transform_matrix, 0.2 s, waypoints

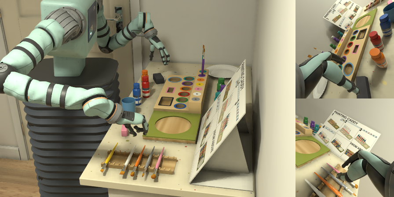R 312 -473 119, 15 33 -93, 99 -4 14, 10, tips 12 23 105, 13 56 106, 6 37 62. L 351 186 120, 0 0 -100, -77 63 0, 80, tips 12 7 104, 18 -85 105, 3 -85 105. Base. Camera 425 -1572 780, -7 90 -44, 100 6 -3
right matrix: -0.006 0.989 0.147 0.312 0.941 -0.044 0.335 -0.473 0.337 0.140 -0.931 0.119; gripper: 0.010; thumb: 0.012 0.023 0.105; index: 0.013 0.056 0.106; middle: 0.006 0.037 0.062
left matrix: -0.634 -0.773 -0.001 0.351 -0.773 0.634 -0.001 0.186 0.001 0.000 -1.000 0.120; gripper: 0.080; thumb: 0.012 0.007 0.104; index: 0.018 -0.085 0.105; middle: 0.003 -0.085 0.105
base: 0.000 0.000 0.000

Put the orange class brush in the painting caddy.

right matrix: 0.102 0.990 0.096 0.307 0.906 -0.132 0.402 -0.487 0.411 0.046 -0.911 0.077; middle: 0.006 0.036 0.062
left matrix: -0.634 -0.773 -0.001 0.351 -0.773 0.634 0.000 0.186 0.001 0.001 -1.000 0.120; gripper: 0.079; index: 0.017 -0.085 0.106
